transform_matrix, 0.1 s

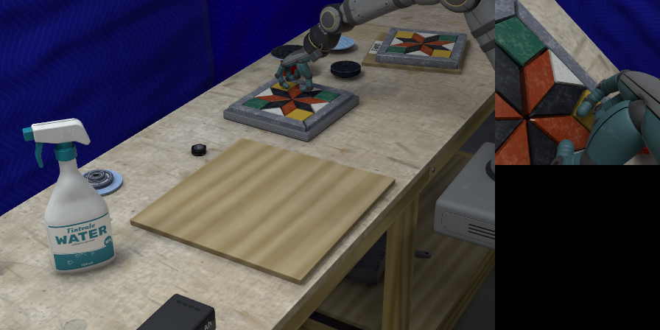R 607 -14 33, -1 3 -100, 100 -4 -1, 19, tips 14 17 91, 14 59 92, 5 38 53. Base. Camera -273 1466 802, 50 -72 -49, -83 -55 -4
matrix: 0.037 0.999 -0.010 0.607 0.999 -0.037 0.028 -0.014 0.028 -0.012 -1.000 0.033; gripper: 0.019; thumb: 0.014 0.017 0.091; index: 0.014 0.059 0.092; middle: 0.005 0.038 0.053
base: 0.000 0.000 0.000

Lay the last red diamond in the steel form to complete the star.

matrix: 0.037 0.999 -0.011 0.605 0.999 -0.037 0.028 -0.014 0.028 -0.012 -1.000 0.055; gripper: 0.025; thumb: 0.013 0.014 0.090; index: 0.013 0.065 0.091; middle: 0.005 0.038 0.058
